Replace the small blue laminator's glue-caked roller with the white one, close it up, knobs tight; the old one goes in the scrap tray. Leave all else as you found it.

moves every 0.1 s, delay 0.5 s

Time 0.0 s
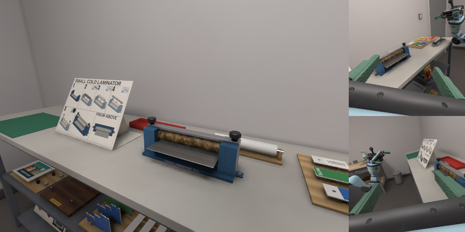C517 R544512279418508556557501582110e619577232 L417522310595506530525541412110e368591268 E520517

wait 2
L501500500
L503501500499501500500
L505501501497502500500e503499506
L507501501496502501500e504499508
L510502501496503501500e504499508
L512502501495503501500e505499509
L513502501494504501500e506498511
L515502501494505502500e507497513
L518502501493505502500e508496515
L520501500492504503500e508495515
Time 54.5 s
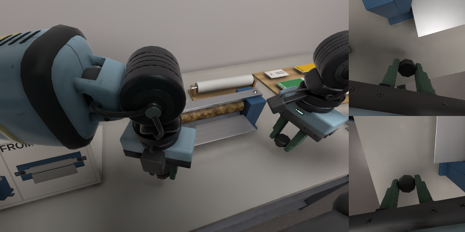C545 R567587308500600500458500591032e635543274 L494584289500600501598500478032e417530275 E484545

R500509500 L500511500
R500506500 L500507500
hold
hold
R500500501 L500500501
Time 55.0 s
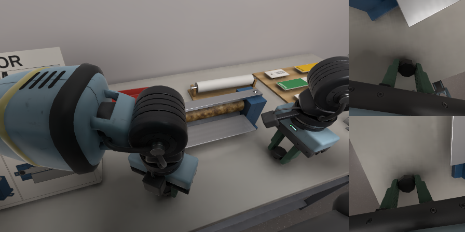C545 R567596305500600500469500595032e636544272 L495595285500600501592500460032e418534276 E484545

hold
hold
hold
R500500500500500500520 L500500500500500500520
hold
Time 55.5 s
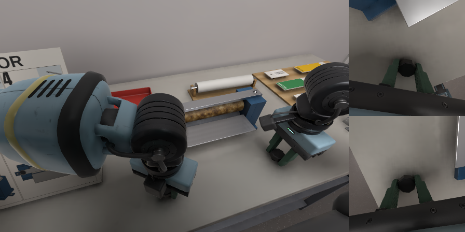C545 R567598305500600500469500595032e636544272 L495598285500600501591500460032e418536276 E484545

hold
hold
hold
R500498500500500501500 L500494500501502499500
R500494500500500502500 L501486500502506499500
R500486500500500504500 L501474501503510498500
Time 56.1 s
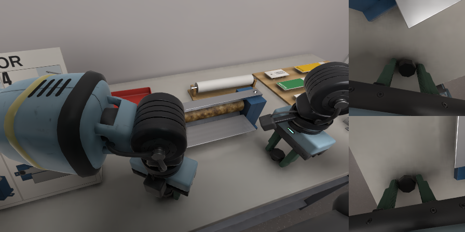C545 R567598305500600500469500595046e636544272 L495598285500600501591500460051e418536276 E484545

R499479500501500506500 L502463503503514496500
R499474500501500507500 L502458507504516495500
R500469501500500507500 L503458513505516495500
R502468503500500508500 L504461520504516495500
R504468505501500508500 L506463526504517495500
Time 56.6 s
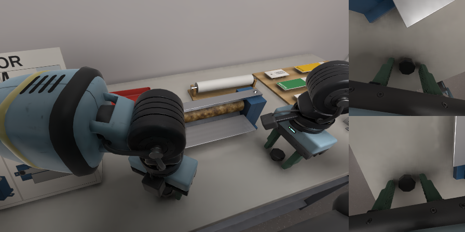C545 R567598305499600500469500595052e637544271 L495596285501600502590500457052e418534276 E484545

R507469507501500508500 L507469531505517495500
R509470508500500508500 L507475533505517495500
R510470509500500508500 L507483537505517494500
R510471510501500508500 L507491541505516494500
R510475510501500507500 L507498542505516495500
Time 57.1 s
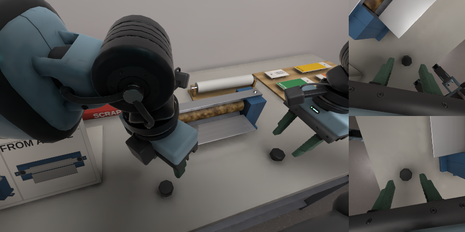C545 R567584305487599501470495595052e639542266 L497575289510599508575498434052e415527274 E484545

R509479508500500506500 L508502542505516495500
R506484506500500505500 L507504534504513496500
R504489504501500503500 L504503525503508497500
R502494502 L502502514502504498500
hold
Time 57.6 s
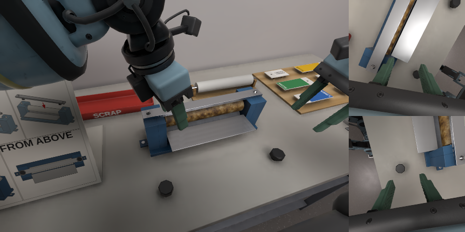C545 R572565310471596503471488595052e641541261 L501561310525596511547498412052e418527275 E484545

hold
L500507500
L500514500
L500517500500501501500
L500517500
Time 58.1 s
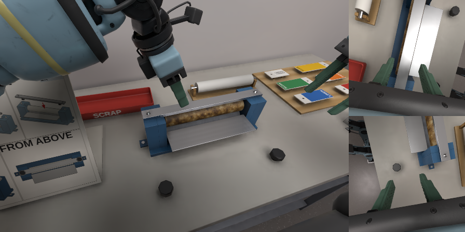C545 R575558313463593504472485595052e641541261 L504562326533594510529500404052e425532277 E484545

L500517499500500500500
L500515499
L500509500
hold
hold
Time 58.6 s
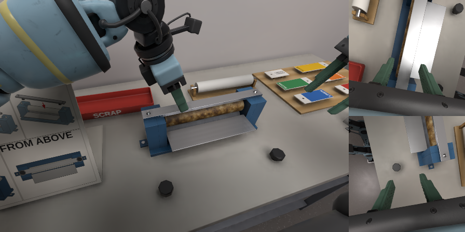C545 R575557313464593504472485595052e641541261 L504566326533594510528501404052e424534278 E484545

L500499500500500500460
L500500500500500500460
L500500500500500500460
L500500500500500500470
hold
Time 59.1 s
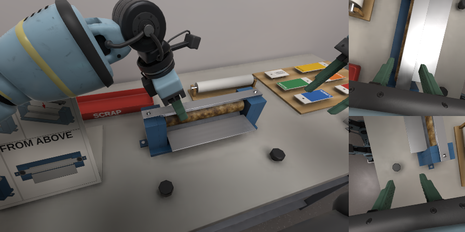C545 R575558313464593504472485595052e641541261 L504573326533594510528501404052e423538278 E484545

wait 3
L500492500
L500484500
L501479500e501485498
L500478498
L494475491
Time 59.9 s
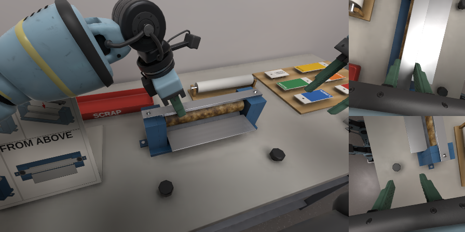C545 R575558313464593504472485595052e641541261 L504573326533594510528501404027e423538278 E484545

L487476482
L478488469
R499500500 L471499460
R492501504499500500500 L468506456
R483502508498500500500 L468507455
